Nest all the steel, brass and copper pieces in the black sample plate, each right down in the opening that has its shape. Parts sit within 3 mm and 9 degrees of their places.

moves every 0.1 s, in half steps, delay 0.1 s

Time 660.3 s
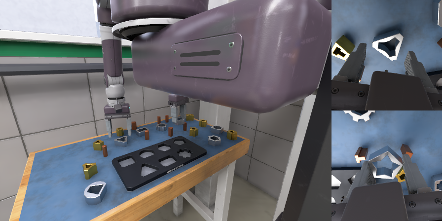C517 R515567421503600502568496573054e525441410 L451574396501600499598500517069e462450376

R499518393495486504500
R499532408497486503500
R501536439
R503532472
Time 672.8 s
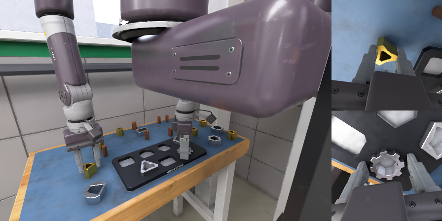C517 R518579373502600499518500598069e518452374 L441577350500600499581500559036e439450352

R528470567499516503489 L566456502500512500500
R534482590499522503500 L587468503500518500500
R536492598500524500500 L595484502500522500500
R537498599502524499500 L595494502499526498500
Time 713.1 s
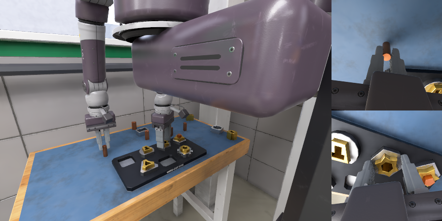C517 R498577384501600500543500590049e521454378 L442576375500600500588500547015e460454355

R520466510500490500500 L520452498500488500500
R551470527500484500500 L554444499500486500500
R578478544500480500517 L587450497500486500500
R589488553500480500500 L606468497500490500500e566464497
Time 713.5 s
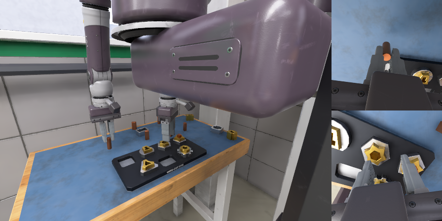C517 R505571388501600500534500594050e525448380 L449566375500600500584500555015e464446354

R590496555500484500500 L614488496499494498500
R588500555 L614498496
R588500555501504497500 L614500496
R590498555501514497500 L614498496501504497500
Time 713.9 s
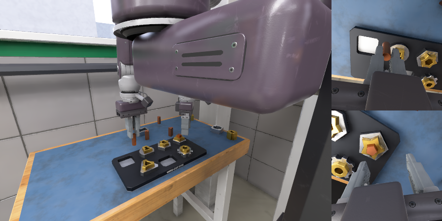C517 R524570400500600499526501597066e534445391 L473564374499600499582501558015e479440355

R591498552502522499500 L616498494501508497500
R587500554500530500500 L616498494499512498500
R585498554500534500500 L616500495499514498500
R586498556499534498500 L613502497499514498500
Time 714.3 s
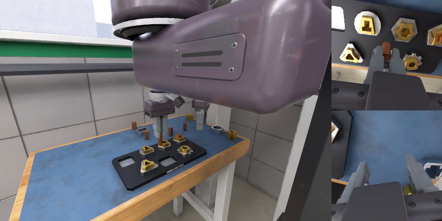C517 R545570413500600499546501589066e549443408 L500563373499600500586501551015e500438357

R584502557499532498500 L599502495501512497500
R581508553502526499500 L572504495501508497500
R569516545502520499500 L543506496
R544522532 L518504498499502498500
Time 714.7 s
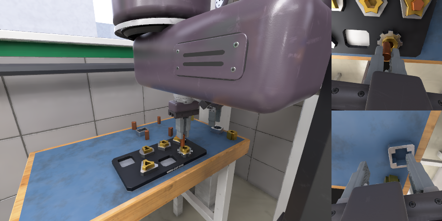C517 R562573423500600499562501579066e564446417 L516565373499600500589501546015e512439356

R519520519
R505510509 L499498496
hold
hold
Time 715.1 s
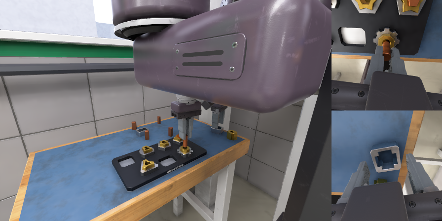C517 R565576426500600499563501578066e566449418 L516565373500600500589500545015e512440356

hold
hold
hold
L497500499
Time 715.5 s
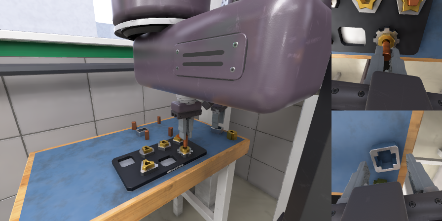C517 R565576426500600499563500578066e567449417 L517565373500600500589500545015e512440356

R497498497 L497500497
hold
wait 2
R501500497 L499500498
R499504498 L500502500501500497500
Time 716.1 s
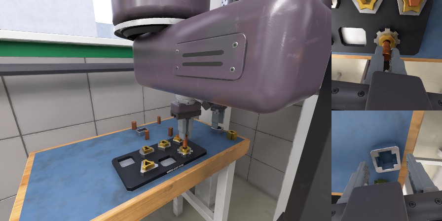C517 R564576426500600499563500578066e566449417 L516565373500600500589500545015e512440356

R499504498 L500506500
R499504496 L499508498
R499504496 L499510498
R499504498 L499510498
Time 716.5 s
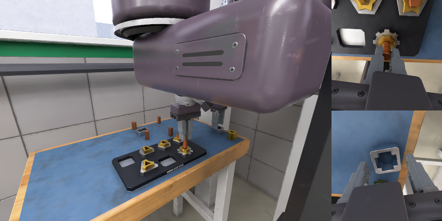C517 R564577426500600499563500578066e566450417 L516566373501600500589499546015e512441357

R500502500 L499508498
R499504498 L499508498
R499504496 L499510498
R499504496 L501510496
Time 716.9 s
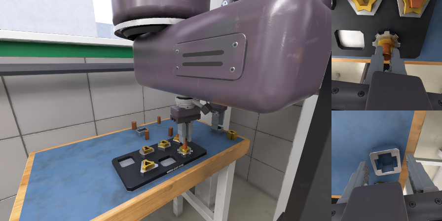C517 R564578426500600499563500578066e566451417 L516569373501600500589499545015e512443358

R499502498 L501510496
R499504498 L499510498
R499504498 L499510498
R501504497 L499510498
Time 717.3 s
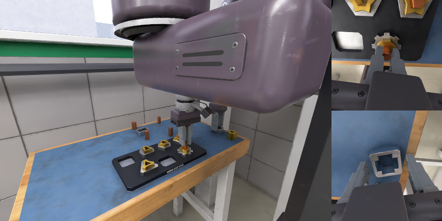C517 R564579426500600499563500578066e566453417 L516571373501600500589499545015e512446358

R501502497 L499508498
R499504498 L499508498
R499504498 L499510496
L499506498
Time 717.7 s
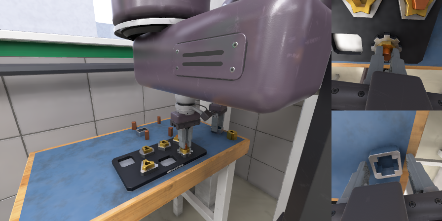C517 R565581426500600499563500578066e566454417 L516574373501600500589499546015e512448359

hold
hold
R499498496500500500460 L499498496500500500513
R499498496500500500460
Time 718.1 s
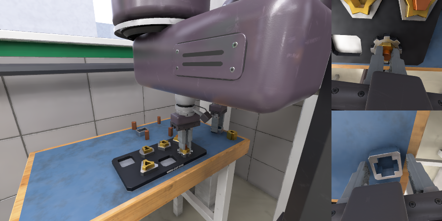C517 R565581426500600499563500578066e566454417 L516575373501600500589499545015e512449359

R499498498500500500460
R499498498500500500490
R499496498500500500490 L499498498
R497478497500502500490 L494482494503500501500
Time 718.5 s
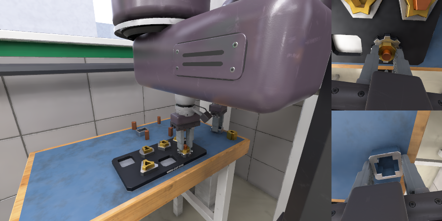C517 R564581426500600499563501578049e566454418 L516575373501600500589499546028e512449359

R494454494501502497500 L486464488501500504500
R472438480501496497500 L458466469501494502500
R448432462501488497500 L429478445499486498505
R426450448499478498500 L414490436501478496500
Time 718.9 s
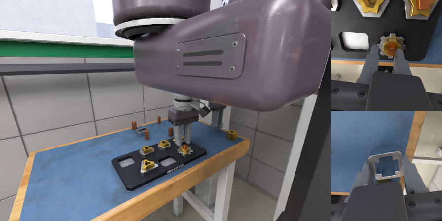C517 R562573425501600500563500578049e564447412 L512569370500600501588500547028e510443358

R413476440500470500500 L412498436498472494500e413494491
R408492438500466500500 L412500438498468494500e402500484
R408498438498464501500e463498476 L414500438501466496500e395502475
R409500435499466503500 L414500438502466499500e393504463
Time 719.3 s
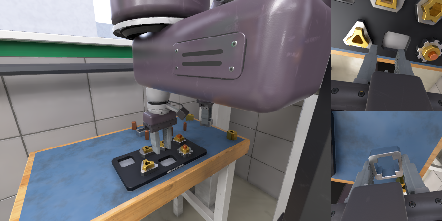C517 R545566413504600501546497589049e553441399 L494568356505600501577496563033e491441358

R409500435503470501500 L414500436501466502500e396502446
R407498436502476499500 L411500434499466504500e399502436
R410498433502484499500 L409500435499466504500
R406498438503498503500 L409500435497466505500
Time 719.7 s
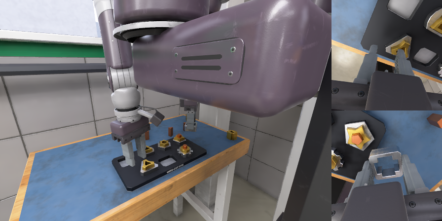C517 R523566399504600504524495597049e539443384 L474568341506600504557494582033e462442343

R408498438499512504500 L412500436496466508500
R410498437495522504500 L416502437494466506500
R408498438494526506500 L420504442491468505500
R408500438492530507500 L439506457493476504500
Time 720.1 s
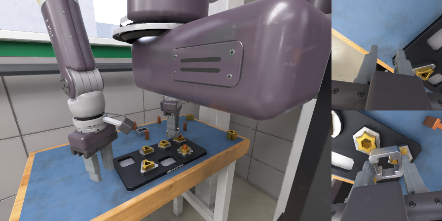C517 R505566387503600504532495595049e532445377 L457569330503600503537496593033e453441329

R408498438493534504500 L462508475497486503500
R413498440494534502500 L481506487
R416498443497536503500 L494500496498498501500
R419504447499536503500
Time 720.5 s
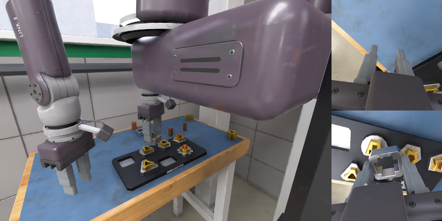C517 R484566373502600500556499583049e521452369 L448570323501600501526499597033e450443322

R426510448499536503500e436522473 L503498501
R438524457499534503500
R451538468499532503500
R473538482501526502500
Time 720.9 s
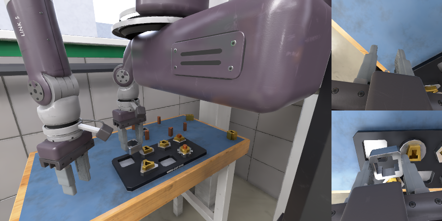C517 R470569364501600500574499568049e512456364 L448570323501600500526499597033e450443323

R491526492501516502500
R501512497498508501500
R502502499
hold
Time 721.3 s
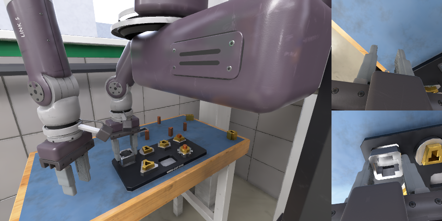C517 R466576361501600500582499557049e509463363 L448570323501600500526499597033e450443323

hold
hold
hold
hold
R506498500 L506498500
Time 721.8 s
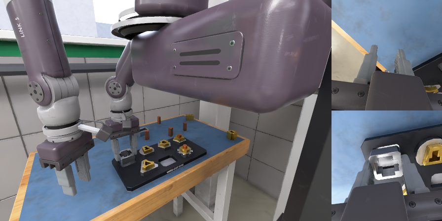C517 R466576361501600499582500557049e509464363 L448570323501600500526499597033e450443323

hold
R504496499
hold
hold
R502498499
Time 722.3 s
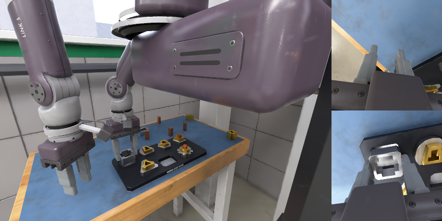C517 R467576361501600499582500557049e509463363 L448570323501600500526499597033e450443323

R500500500
R500502500497502499500
R502506499
R504508501500500500500
